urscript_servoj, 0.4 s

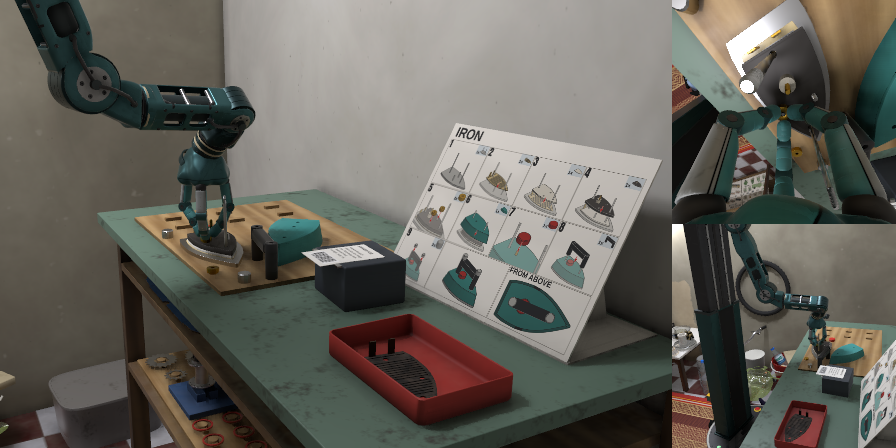R joints -21 12 73 37 -101 68, 368 182 57, 1 0 -100, 72 -70 0, 10, tips 0 -13 152, 12 7 152, -12 7 152. Torso joints 833. Base. Camera 238 -1181 440, 26 93 -26, 96 -27 1
servoj([-0.3729, 0.2144, 1.2674, 0.6406, -1.7639, 1.1795])
rq_move(237)
set_thumb([0.000, -0.013, 0.152])
set_index([0.012, 0.007, 0.152])
set_middle([-0.012, 0.007, 0.152])
set_torso([0.833])
set_base([0.000, 0.000, 0.0000])

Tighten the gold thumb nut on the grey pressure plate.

servoj([-0.3645, 0.0509, 1.4935, 0.6793, -1.3631, 1.7848])
rq_move(236)
set_thumb([0.000, -0.014, 0.152])
set_middle([-0.012, 0.007, 0.153])
set_torso([0.832])
set_base([0.000, 0.000, -0.0001])
